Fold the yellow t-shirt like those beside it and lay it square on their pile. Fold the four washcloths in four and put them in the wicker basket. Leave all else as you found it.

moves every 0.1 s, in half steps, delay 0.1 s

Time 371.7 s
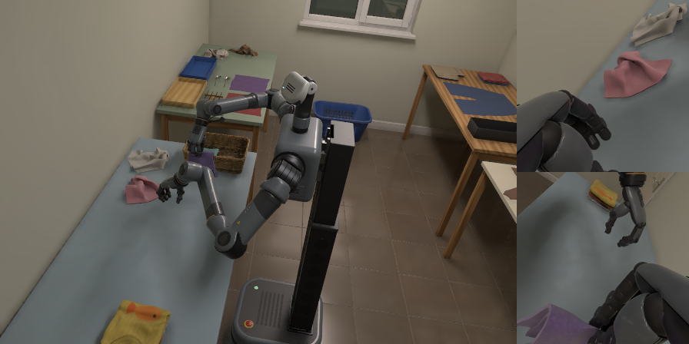C534 R453766669504600506459507409005t515530625i524549624m506553626r487548621e539716729 L433782599500600500588500452035t517479623i526427624m506427624r485427621e498754510

R522470529508524497500
R525476532507524496500
R526482533507526496500i499483492
R529486536507526496500
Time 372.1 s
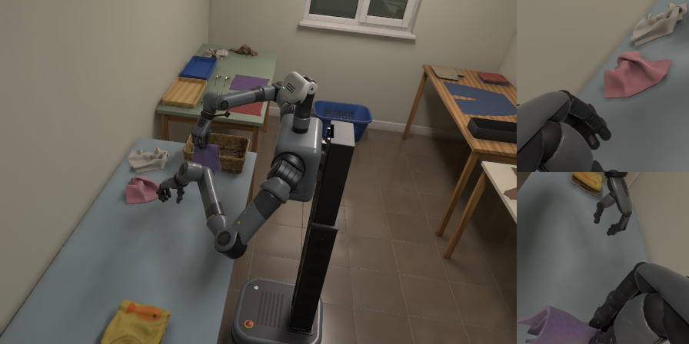C534 R458761676507599510443512419004t514530625i524548624m506553626r487548621e547706731 L433782599500600500588500452035t517479623i526427624m506427624r485427621e498754510

R532490539505528494500
R536494540504528493500t507538485
R541494541504528493500
R545494543505530491500
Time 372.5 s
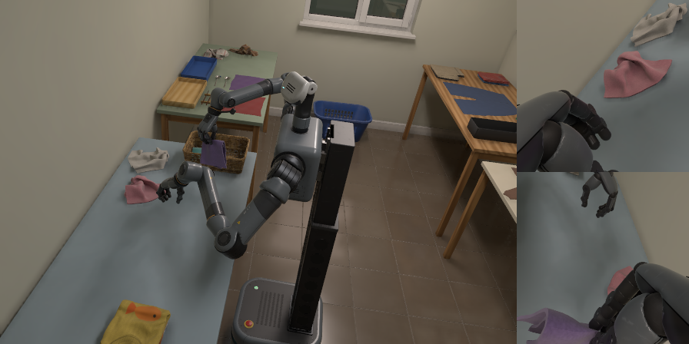C534 R465759684514598511428518433004t513529625i523547624m506553626r487548621e558691729 L433782599500600500588500452035t517479623i526427624m506427624r485427621e498754510

R548494545505530491500
R551494545505530491500
R554494548505532491500 L500500500
R557496551505532491500
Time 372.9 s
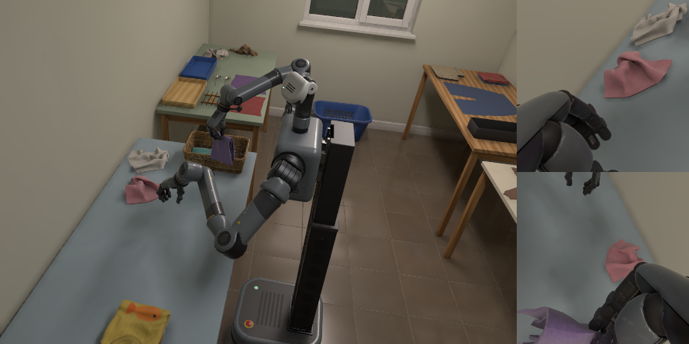C534 R476758694523597511416525451004t512530625i523547624m506553626r487548621e567670719 L433782599500600500588500453035t517479623i526427624m506427624r485427621e498754511

R558496552505532491500
R558498552505532491500
R558498552505532491500
R561498555505532491500
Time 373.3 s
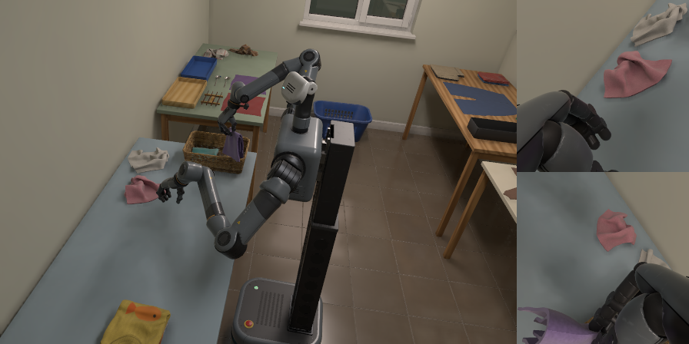C534 R489757706530595508409531474003t510530624i523546623m506553626r487549622e574658708 L433782599500600500588500453035t517479623i526427624m506427624r485427621e498755511

R565502559503528491500
R571506565503526491500e535492475
R574512567501526490500e542508488
R571516565501526490500r500499499e544520500
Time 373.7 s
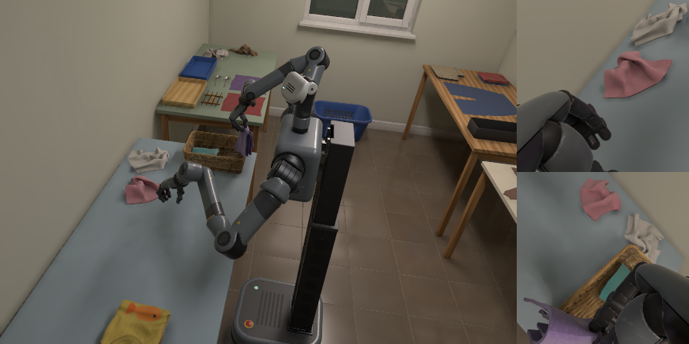C534 R503758719537593502407537494003t510530624i523546623m506553626r487549622e581656702 L432782599500600500588500452035t517479623i526427624m506427624r485427621e498755511

R554522554501524490500e524516506
R528530540501520493500
R501548531501512496500
R475564523
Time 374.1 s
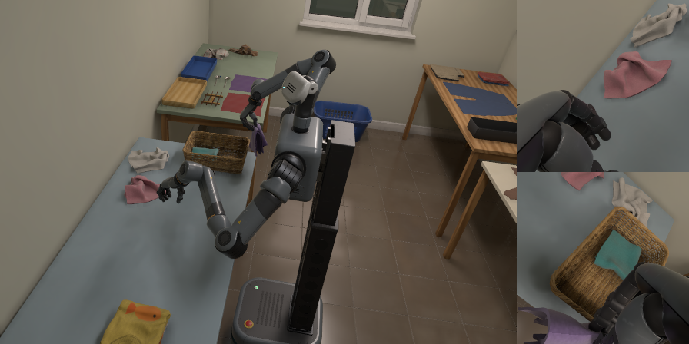C534 R513764729542591495410542510003t509530624i523545623m506553626r487549621e582659705 L433782599500600500588500452035t517479623i526427624m506427624r485427621e498754511

R462574519
R458572515 L500500500
R452562513 L501500501
R446550507
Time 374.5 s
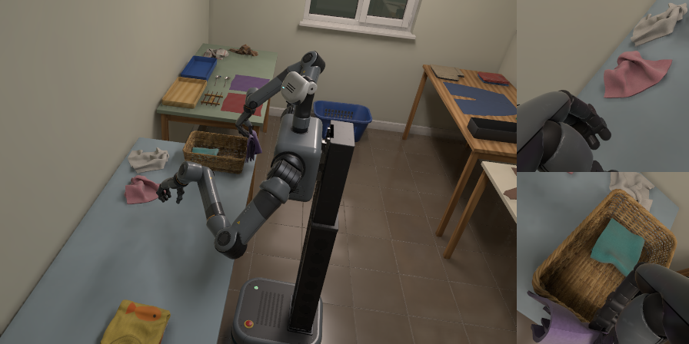C534 R505779733542590495410543510003t509530624i523545623m506553626r487549621e572668717 L432782599500600500588500453035t517479623i526427624m506427624r485427621e498754511

R442544506
R444542507
R446542507
R451542508
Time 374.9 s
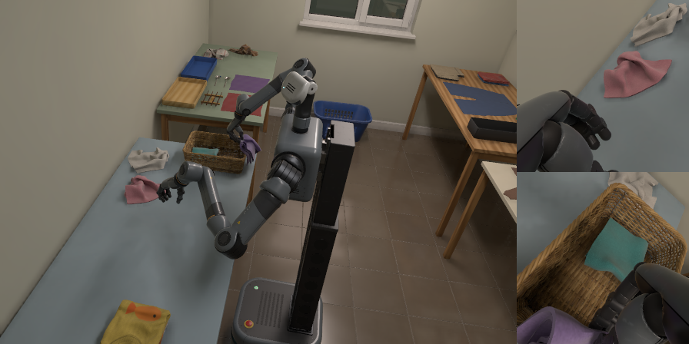C534 R493789734542590495410543510003t509530624i523545623m506553627r487549621e565682726 L433782599500600500588500453035t517479623i526427624m506427624r485427621e498754511

R455540507
R459538505
R462536505
R465534505
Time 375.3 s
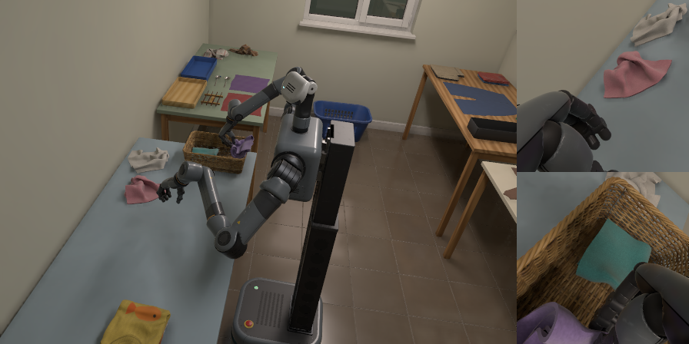C534 R484798736542591495410542510003t509530624i523545623m506553627r487549621e559694730 L433782599500600500588500453035t517479623i526427624m506427624r485427621e498754511

R468530505
R472528504
R475526504
R480522503
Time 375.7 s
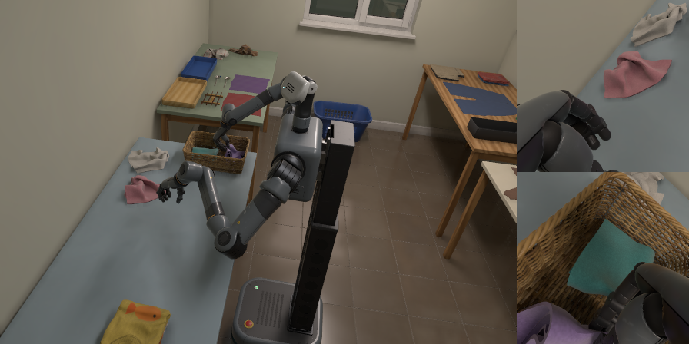C534 R477804737542591495410542510003t509530624i523545623m506553627r487549621e555703732 L433782599500600500588500453035t517479623i526427624m506427624r485427621e498754511

R487512502
R497504500
hold
hold
